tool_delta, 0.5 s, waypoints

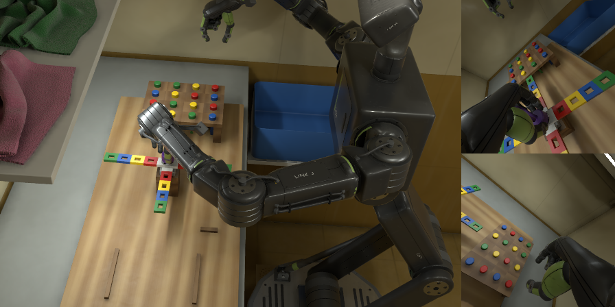R 10 883 1457, 0 100 0, -100 0 3, 21, tips 15 21 125, 15 72 125, 6 43 74, -10 40 66, -21 39 59. L -97 1020 1099, -1 100 -1, -8 -1 -100, 23, tips 15 -29 124, 21 -66 125, 3 -68 125, -12 -61 121, -28 -63 109. Base. Camera 1161, 4 67 74, 100 -6 0

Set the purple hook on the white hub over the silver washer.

R499500500t500500499i500500500m500500501r500500500l500500500 L500501502502501562485t499480493i500512497m501509497r500500500l500500500 B500500500
